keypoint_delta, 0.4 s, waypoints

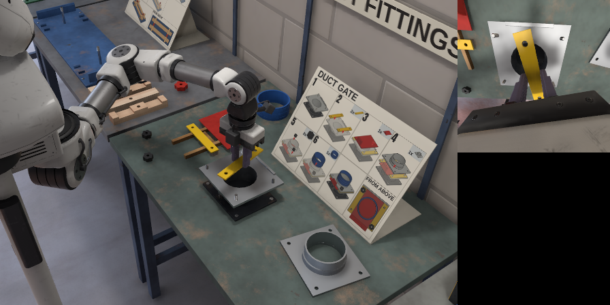R 37 891 1019, 0 100 1, 75 1 -66, 27. Base. Camera 1030, 0 65 76, 100 -1 0

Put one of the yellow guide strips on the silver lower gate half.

R535526453514500501485500499
